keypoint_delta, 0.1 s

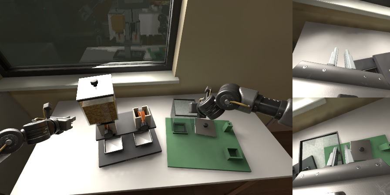R 262 568 509, 4 76 64, 100 0 -6, 20. L -391 586 459, 7 62 78, 100 0 -9, 20. Base. Camera 757, 0 69 72, 100 0 0

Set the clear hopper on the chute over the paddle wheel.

R500506501500499499500499500 L500500500504500499495500500 B500500500
